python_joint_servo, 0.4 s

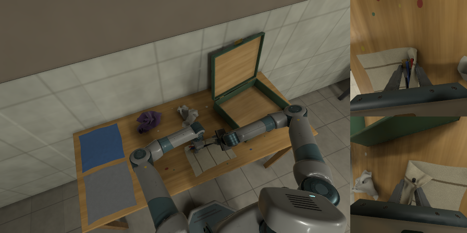R joints 74 41 -105 124 38 -77 4, 560 -174 25, 44 0 -90, -90 0 -44, 34. L joints 73 13 -94 93 74 -83 -9, 560 -23 16, -1 0 -100, 100 0 -1, 43. Torso joints 737. Base. Camera 139 231 1168, 52 -16 -84, -36 -93 -4
right.servo_j([1.293, 0.712, -1.826, 2.165, 0.670, -1.351, 0.072])
right.gripper.move(0.034)
left.servo_j([1.280, 0.224, -1.648, 1.615, 1.283, -1.443, -0.154])
left.gripper.move(0.043)
torso.move(0.737)
base.move(0.000, 0.000, 0.000)

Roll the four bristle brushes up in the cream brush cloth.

right.servo_j([1.360, 0.669, -1.788, 1.953, 1.130, -1.288, -0.189])
right.gripper.move(0.028)
left.servo_j([1.280, 0.223, -1.649, 1.615, 1.281, -1.444, -0.152])
left.gripper.move(0.040)
